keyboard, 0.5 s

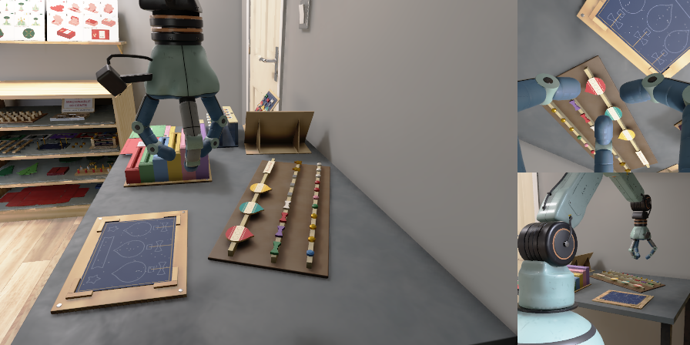R -95 163 408, 0 100 0, -35 0 94, 37, tips 0 -31 134, 21 12 133, -21 12 133. Base. Camera 336, 1 40 92, 100 -2 0

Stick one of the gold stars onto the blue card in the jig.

> x9 thumb 0 6 -1 B 3 4 -0.2
